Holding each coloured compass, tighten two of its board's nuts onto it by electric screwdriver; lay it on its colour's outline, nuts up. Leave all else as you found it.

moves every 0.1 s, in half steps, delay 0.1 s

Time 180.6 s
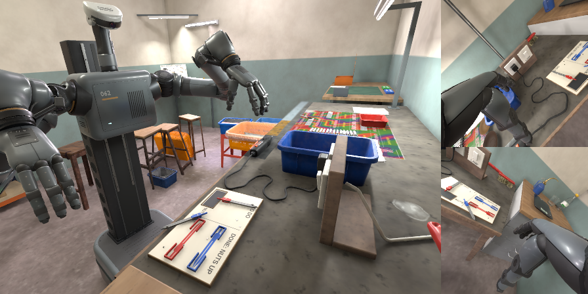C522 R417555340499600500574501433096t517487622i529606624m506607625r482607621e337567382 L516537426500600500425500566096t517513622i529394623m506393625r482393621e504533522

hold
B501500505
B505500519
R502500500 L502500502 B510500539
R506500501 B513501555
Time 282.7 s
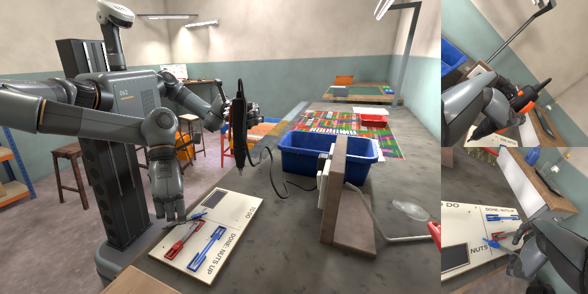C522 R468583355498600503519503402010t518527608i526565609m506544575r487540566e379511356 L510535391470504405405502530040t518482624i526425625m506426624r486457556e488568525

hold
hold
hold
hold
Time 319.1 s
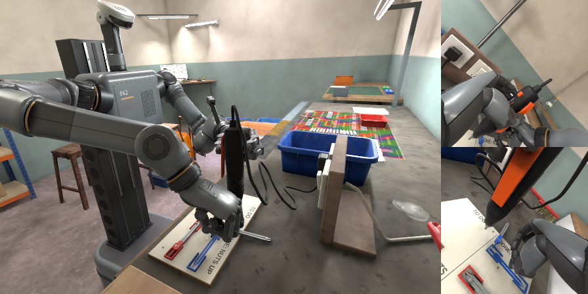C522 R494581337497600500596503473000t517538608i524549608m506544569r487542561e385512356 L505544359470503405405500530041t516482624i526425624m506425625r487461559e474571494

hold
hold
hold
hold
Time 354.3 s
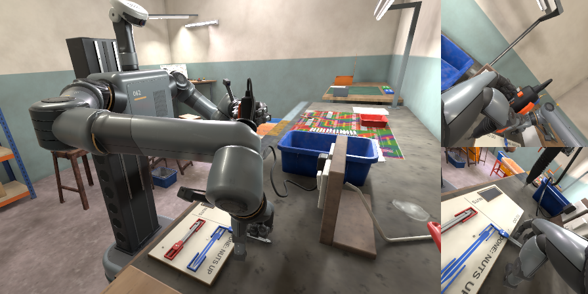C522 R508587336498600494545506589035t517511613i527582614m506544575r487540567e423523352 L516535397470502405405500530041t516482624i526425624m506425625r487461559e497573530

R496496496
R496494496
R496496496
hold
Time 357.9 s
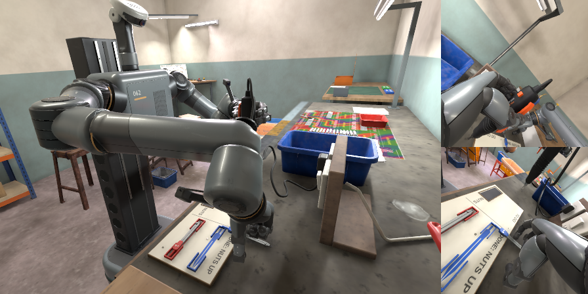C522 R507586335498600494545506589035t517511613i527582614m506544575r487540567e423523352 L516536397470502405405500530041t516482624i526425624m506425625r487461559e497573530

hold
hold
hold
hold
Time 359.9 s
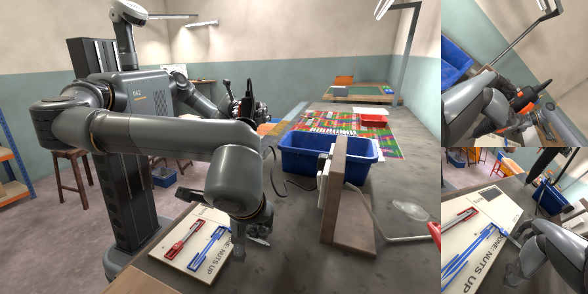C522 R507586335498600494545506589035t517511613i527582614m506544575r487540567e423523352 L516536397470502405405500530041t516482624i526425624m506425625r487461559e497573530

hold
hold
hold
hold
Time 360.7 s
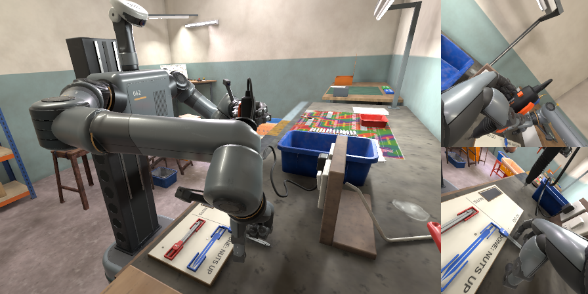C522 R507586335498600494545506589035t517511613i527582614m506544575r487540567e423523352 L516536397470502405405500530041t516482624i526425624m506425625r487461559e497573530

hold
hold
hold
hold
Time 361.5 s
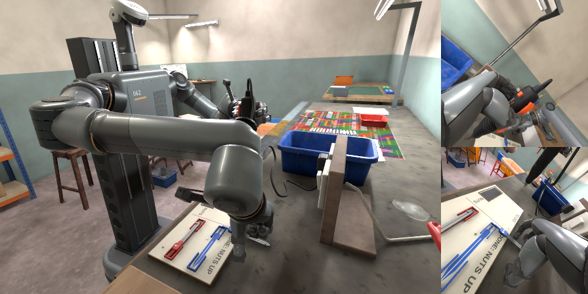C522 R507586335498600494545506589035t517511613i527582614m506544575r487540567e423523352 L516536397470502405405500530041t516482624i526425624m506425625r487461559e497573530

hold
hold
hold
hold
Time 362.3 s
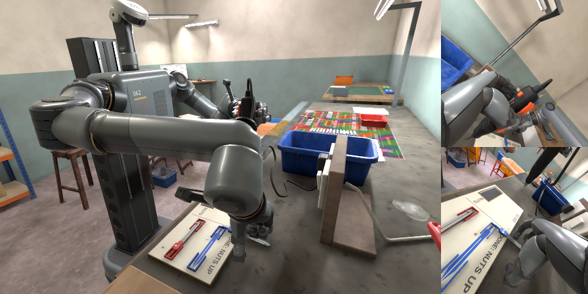C522 R507586335498600494545506589035t517511613i527582614m506544575r487540567e423523352 L516536397470502405405500530041t516482624i526425624m506425625r487461559e497573530

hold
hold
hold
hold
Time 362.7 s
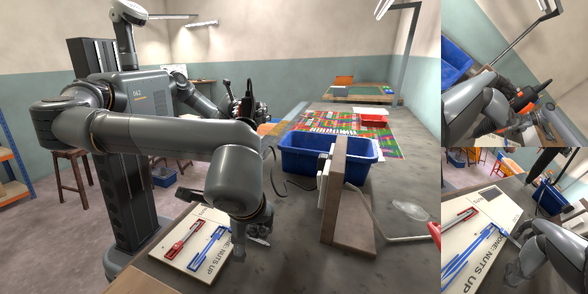C522 R507586335498600494545506589035t517511613i527582614m506544575r487540567e423523352 L516536397470502405405500530041t516482624i526425624m506425625r487461559e497573530

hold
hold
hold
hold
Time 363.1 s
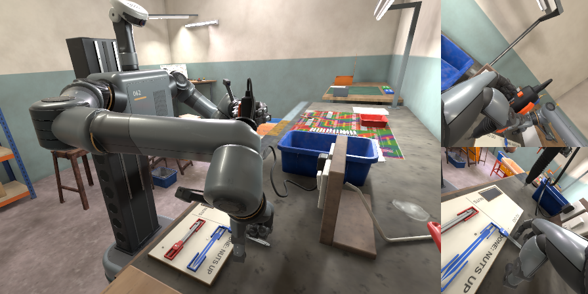C522 R507586335498600494545506589035t517511613i527582614m506544575r487540567e423523352 L516536397470502405405500530041t516482624i526425624m506425625r487461559e497573530

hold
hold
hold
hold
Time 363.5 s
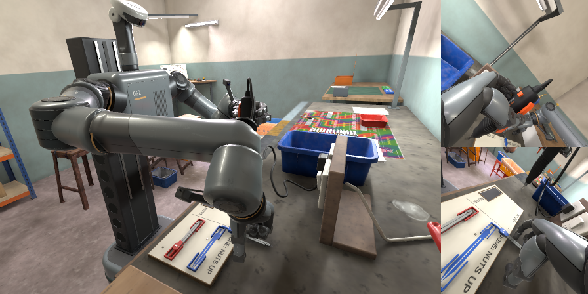C522 R507586335498600494545506589035t517511613i527582614m506544575r487540567e423523352 L516536397470502405405500530041t516482624i526425624m506425625r487461559e497573530

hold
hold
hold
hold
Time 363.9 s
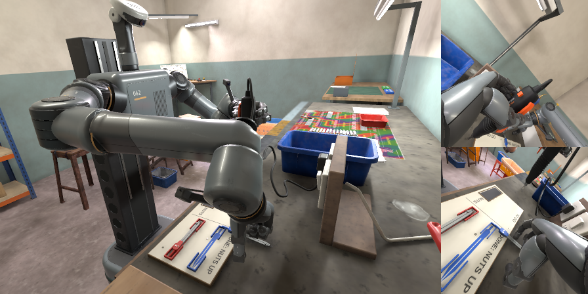C522 R507586335498600494545506589035t517511613i527582614m506544575r487540567e423523352 L516536397470502405405500530041t516482624i526425624m506425625r487461559e497573530

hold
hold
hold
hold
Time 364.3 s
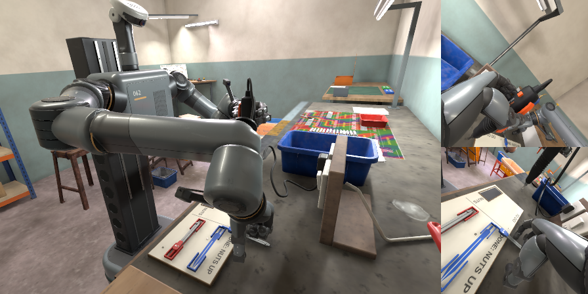C522 R507586335498600494545506589035t517511613i527582614m506544575r487540567e423523352 L516536397470502405405500530041t516482624i526425624m506425625r487461559e497573530

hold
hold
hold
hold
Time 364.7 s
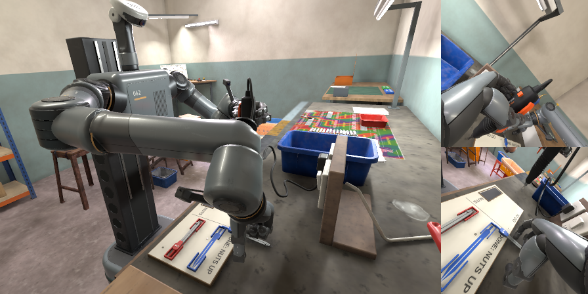C522 R507586335498600494545506589035t517511613i527582614m506544575r487540567e423523352 L516536397470502405405500530041t516482624i526425624m506425625r487461559e497573530

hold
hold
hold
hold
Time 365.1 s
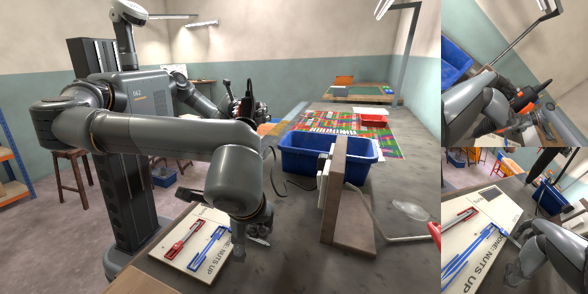C522 R507586335498600494545506589035t517511613i527582614m506544575r487540567e423523352 L516536397470502405405500530041t516482624i526425624m506425625r487461559e497573530

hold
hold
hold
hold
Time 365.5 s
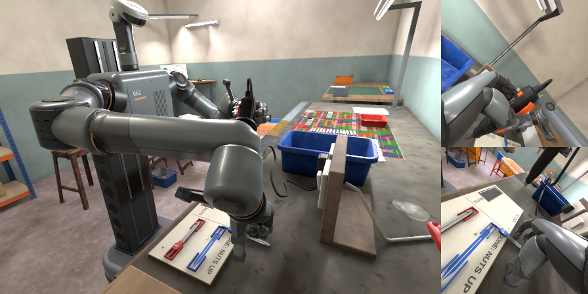C522 R507586335498600494545506589035t517511613i527582614m506544575r487540567e423523352 L516536397470502405405500530041t516482624i526425624m506425625r487461559e497573530

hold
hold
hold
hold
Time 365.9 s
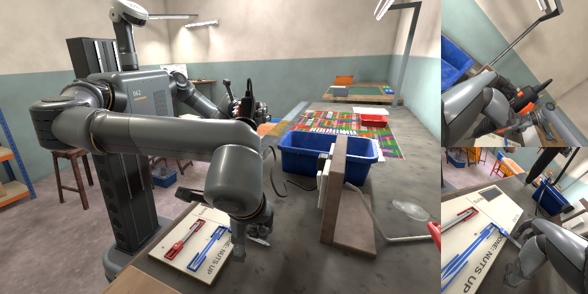C522 R507586335498600494545506589035t517511613i527582614m506544575r487540567e423523352 L516535397470502405405500530041t516482624i526425624m506425625r487461559e497573530

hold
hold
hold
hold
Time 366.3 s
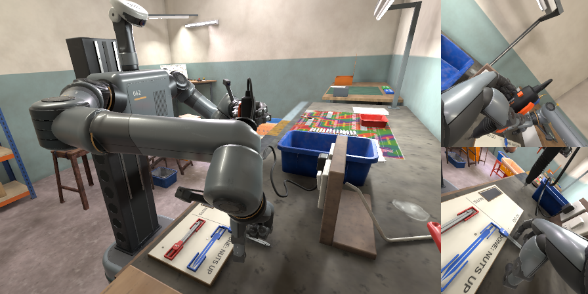C522 R507586335498600494545506589035t517511613i527582614m506544575r487540567e423523352 L516536397470502405405500530041t516482624i526425624m506425625r487461559e497573530

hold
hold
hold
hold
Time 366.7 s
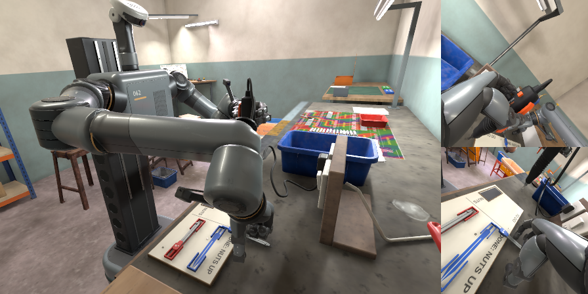C522 R507586335498600494545506589035t517511613i527582614m506544575r487540567e423523352 L516536397470502405405500530041t516482624i526425624m506425625r487461559e497573530

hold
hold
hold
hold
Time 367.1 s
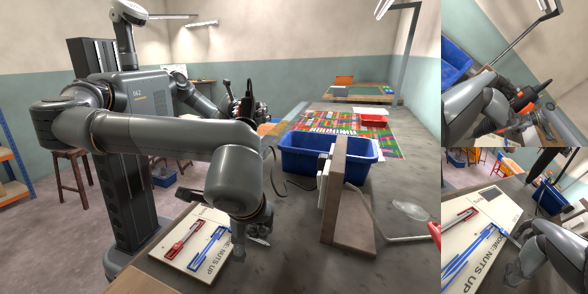C522 R507586335498600494545506589035t517511613i527582614m506544575r487540567e423523352 L516536397470502405405500530041t516482624i526425624m506425625r487461559e497573530

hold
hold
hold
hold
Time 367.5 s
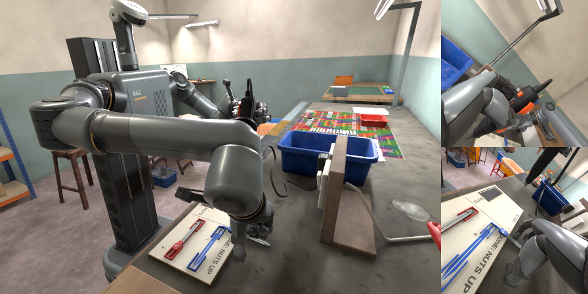C522 R507586335498600494545506589035t517511613i527582614m506544575r487540567e423523352 L516536397470502405405500530041t516482624i526425624m506425625r487461559e497573530

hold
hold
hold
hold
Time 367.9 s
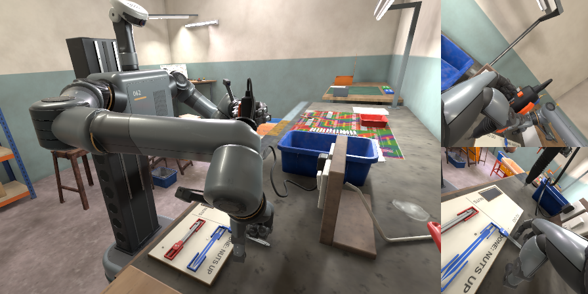C522 R507586335498600494545506589035t517511613i527582614m506544575r487540567e423523352 L516535397470502405405500530041t516482624i526425624m506425625r487461559e497573530

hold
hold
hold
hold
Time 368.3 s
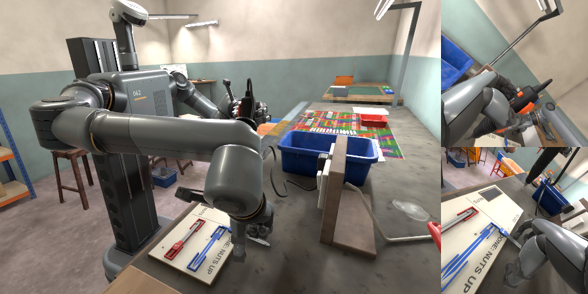C522 R507586335498600494545506589035t517511613i527582614m506544575r487540567e423523352 L516536397470502405405500530041t516482624i526425624m506425625r487461559e497573530

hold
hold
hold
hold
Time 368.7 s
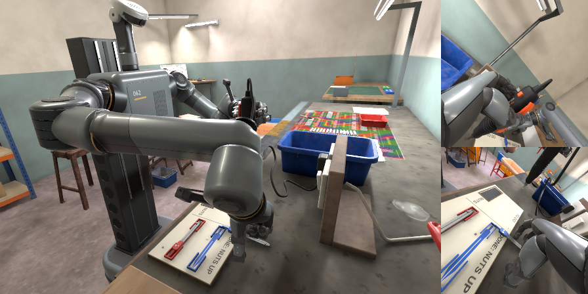C522 R507586335498600494545506589035t517511613i527582614m506544575r487540567e423523352 L516536397470502405405500530041t516482624i526425624m506425625r487461559e497573530

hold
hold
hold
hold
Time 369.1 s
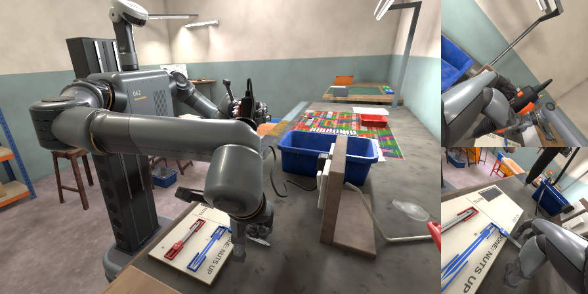C522 R507586335498600494545506589035t517511613i527582614m506544575r487540567e423523352 L516536397470502405405500530041t516482624i526425624m506425625r487461559e497573530

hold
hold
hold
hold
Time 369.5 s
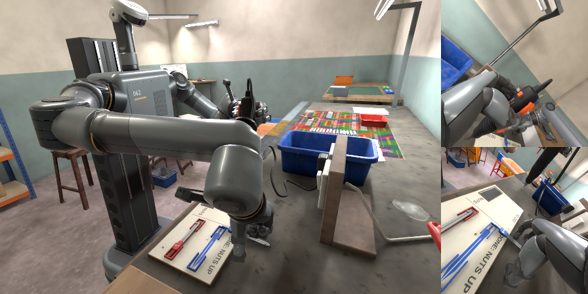C522 R507586335498600494545506589035t517511613i527582614m506544575r487540567e423523352 L516535397470502405405500530041t516482624i526425624m506425625r487461559e497573530

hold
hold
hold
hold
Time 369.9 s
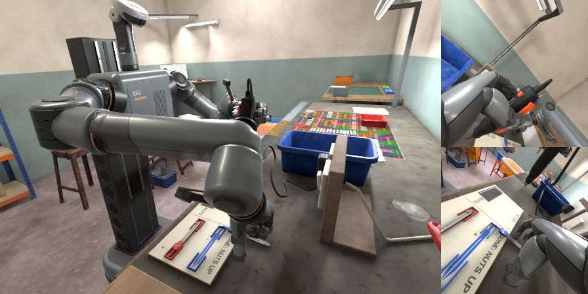C522 R507586335498600494545506589035t517511613i527582614m506544575r487540567e423523352 L516536397470502405405500530041t516482624i526425624m506425625r487461559e497573530

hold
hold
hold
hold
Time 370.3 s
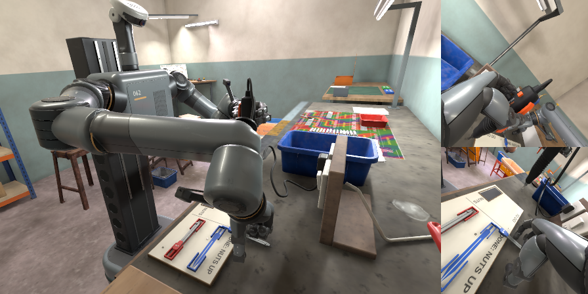C522 R507586335498600494545506589035t517511613i527582614m506544575r487540567e423523352 L516536397470502405405500530041t516482624i526425624m506425625r487461559e497573530

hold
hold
R503498506500502502500t500503496i500497496
R507496513502506504500t500508495i499491495
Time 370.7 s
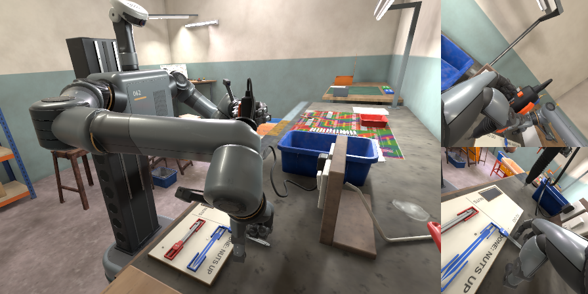C522 R507586335498600494545506589035t517511612i527582614m506544575r487540567e423523352 L516535397470502405405500530041t516482624i526425624m506425625r487461559e497573530

R509494515503506506500t500512496i499488496
R509496515503506506500t500511498i499489498
R509498513505508507500t500510499i499495499
R507500511505510507500i499495500
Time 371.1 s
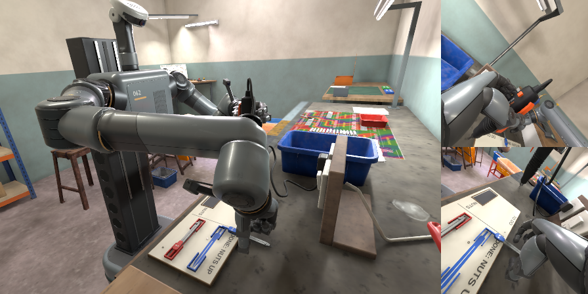C522 R509586338493600497550506586014t517525608i526568609m506544575r487540567e426523353 L516536397470502405405500530041t516482624i526425624m506425625r487461559e497573530

R507500511505508507500t500496500i500499500m500500499r500500499
R507500511503508506500t500495500i500499500m500500499r500499500
R507498509504506504500t501500500i500498500m500500501r500499500
R505498508504506504500t500503500m500500501r500500501
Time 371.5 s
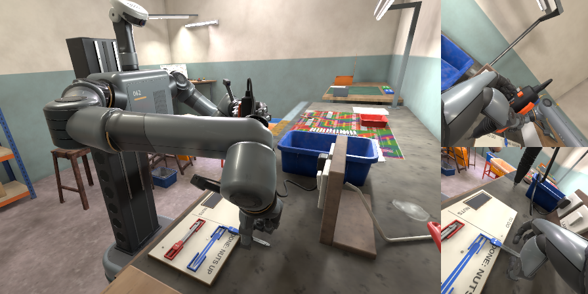C522 R511586340488599501555506584015t517524608i526566609m506544575r487540567e428524355 L516536397470502405405500530041t516482624i526425624m506425625r487461559e497573530

Rt500504500r500501500
R502500504502502502500t500502499i500498499m500500499
Rt500501500i500500501
Ri500499500
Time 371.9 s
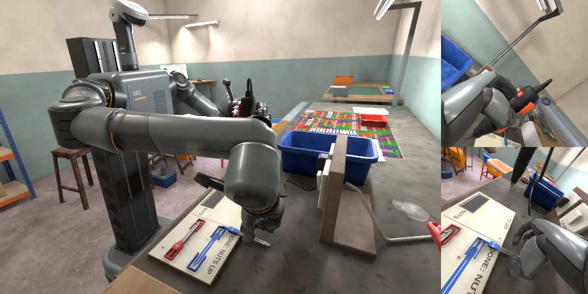C522 R512586341486599503556505582010t517527607i525564609m506544575r487541567e429524355 L516535397470502405405500530041t516482624i526425624m506425625r487461559e497573530

Rt500501500i500501500
Rt500501500
Ri500501500m500500501
hold
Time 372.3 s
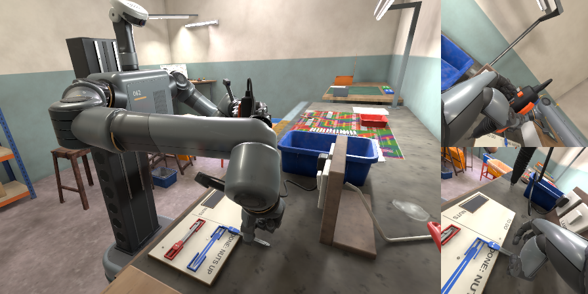C522 R512586341487599503556505582009t517528607i526565609m506544575r487541567e429524355 L516535397470502405405500530041t516482624i526425624m506425625r487461559e497573530

hold
hold
hold
hold
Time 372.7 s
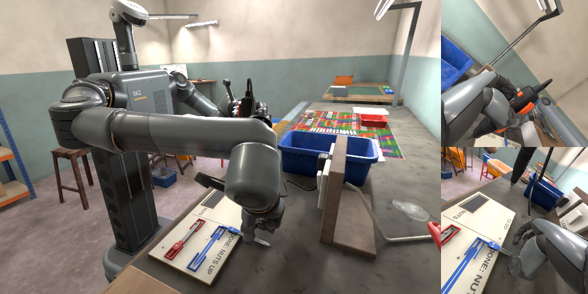C522 R512586341487599503556505582009t517528608i526565609m506544575r487541567e429524355 L516536397470502405405500530041t516482624i526425624m506425625r487461559e497573530

hold
hold
hold
hold
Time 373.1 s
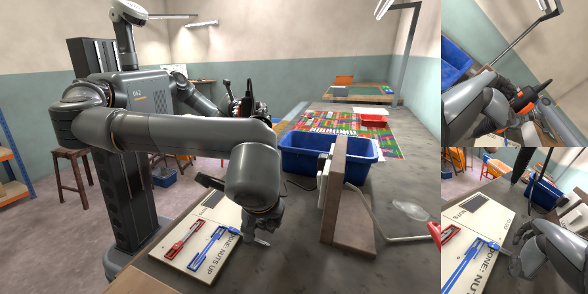C522 R512586341487599503556505582009t517528608i526565609m506544575r487541567e429524355 L516536397470502405405500530041t516482624i526425624m506425625r487461559e497573530

hold
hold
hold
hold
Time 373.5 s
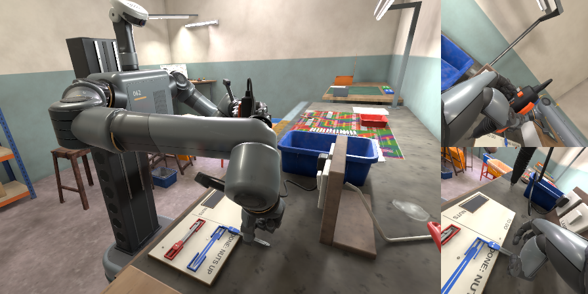C522 R512586341487599503556505582009t517528608i526565609m506544575r487541567e429524355 L516536397470502405405500530041t516482624i526425624m506425625r487461559e497573530

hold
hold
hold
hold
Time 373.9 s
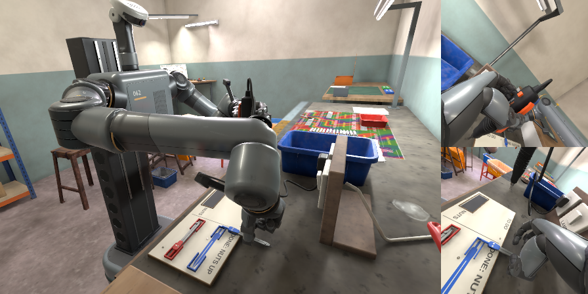C522 R512586341487599503556505582009t517528608i526565609m506544575r487541567e429524355 L516536397470502405405500530041t516482624i526425624m506425625r487461559e497573530

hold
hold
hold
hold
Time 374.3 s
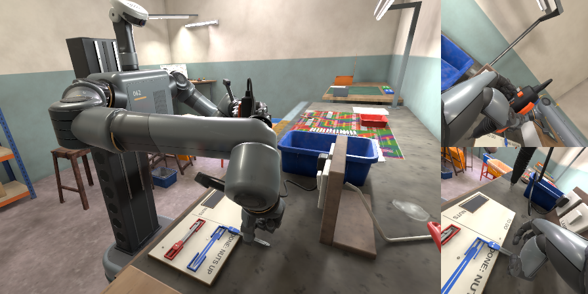C522 R512586341487599503556505582009t517528608i526565609m506544575r487541567e429524355 L516536397470502405405500530041t516482624i526425624m506425625r487461559e497573530

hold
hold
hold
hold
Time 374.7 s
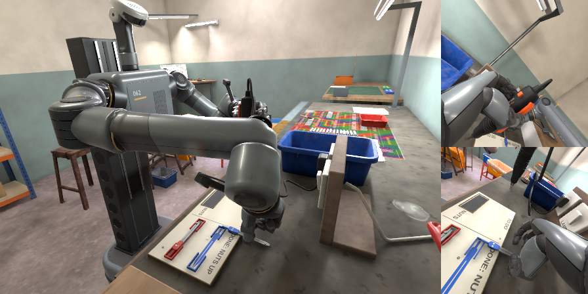C522 R512586341487599503556505582009t517528608i526565609m506544575r487541567e429524355 L516536397470502405405500530041t516482624i526425624m506425625r487461559e497573530

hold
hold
R498500500
R498504500
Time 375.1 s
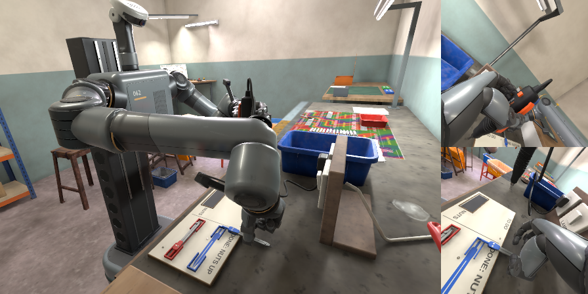C522 R512586341487599503556505582009t517528608i526565609m506544575r487541567e429524355 L516536397470502405405500530041t516482624i526425624m506425625r487461559e497573530

R500508502
R500510502
R500508500
R500508500
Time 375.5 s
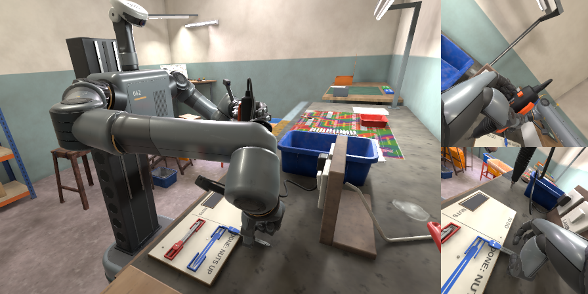C522 R512588341487599503556505582009t517528608i526565609m506544575r487541567e429525355 L516536397470502405405500530041t516482624i526425624m506425625r487461559e497573530

R498508502
R498506502
R498504500
R500504500
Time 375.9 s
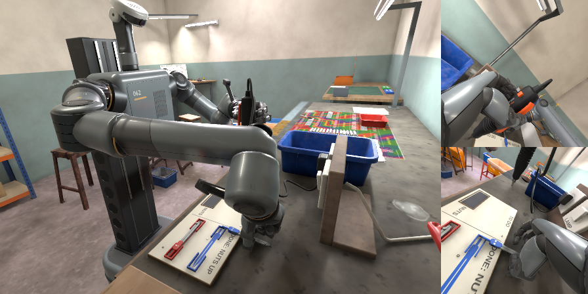C522 R511589341487599503556505583009t517528608i526565609m506544575r487541567e430526355 L516535397470502405405500530041t516482624i526425624m506425625r487461559e497573530

hold
R500502502
R498504500
R498504500
